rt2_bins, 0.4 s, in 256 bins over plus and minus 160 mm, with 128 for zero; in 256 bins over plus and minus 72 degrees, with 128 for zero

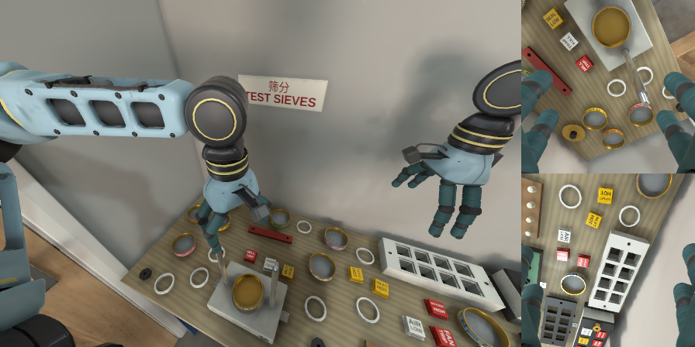R 462 -242 332, 0 0 -100, 99 17 0, 112, tips 19 -66 131, 19 66 131, -19 66 131, -19 -66 131. L 325 119 315, 0 0 -100, -77 64 0, 86, tips 18 51 131, 19 -51 132, -19 -51 131, -19 51 132. Base. Camera 136 21 602, 77 20 -61, 25 -97 0

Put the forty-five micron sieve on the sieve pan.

0 128 128 128 128 128 128 0 128 128 128 128 128 128 128 128 128 128 128 128 186 178 130 128 128 154 59 128 128 128 128 128 128 128 128 128 128 128 128 128 128 128
